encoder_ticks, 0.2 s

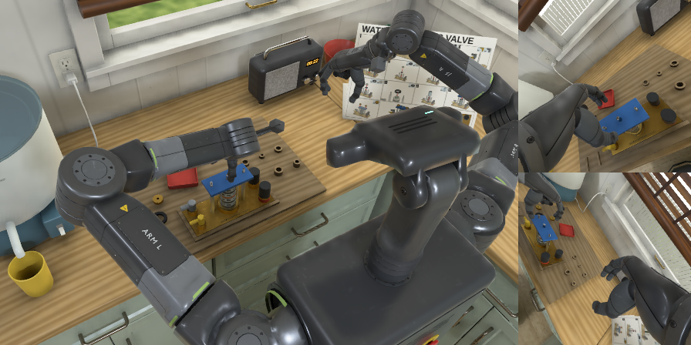R joints 91 67 -64 106 -88 79 -172, 458 -293 302, 0 -1 -100, 85 52 0, 52, tips 15 13 124, 24 80 125, 6 81 125, -10 40 66, -22 39 60. L joints 109 22 -108 109 -116 74 -85, 472 21 182, 1 -1 -100, -100 -1 -1, 64, tips 15 -7 124, 24 -86 125, 7 -87 125, -10 -40 66, -21 -39 59. Torso joints 357. Base. Camera -178 337 994, 55 -36 -75, -50 -87 5
3081,2814,1319,3256,1045,2944,92,52,15,13,124,24,80,125,6,81,125,-10,40,66,-22,39,60,3290,2293,821,3289,731,2887,1081,64,15,-7,124,24,-86,125,7,-87,125,-10,-40,66,-21,-39,59,357,0,0,2048

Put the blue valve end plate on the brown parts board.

3081,2812,1319,3256,1044,2945,93,52,15,14,124,24,80,126,6,80,125,-10,40,66,-21,39,60,3279,2276,818,3295,720,2893,1106,64,15,-7,124,24,-87,125,7,-87,125,-10,-40,66,-21,-39,59,357,0,0,2048
